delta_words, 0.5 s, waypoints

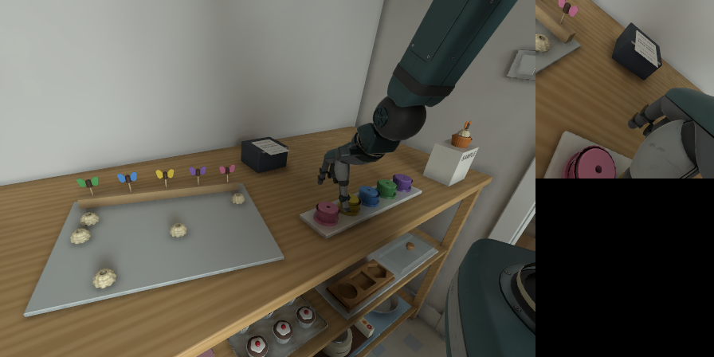R 170 305 530, 0 100 0, -29 0 96, 71, tips 15 -12 123, 15 105 124, 6 43 74. Base. Camera 1213, 3 47 88, 100 -7 0

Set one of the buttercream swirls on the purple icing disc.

R left 48 up 26 away 14 ccw 5 close 27t500517501i500476502m500500500 B500500500
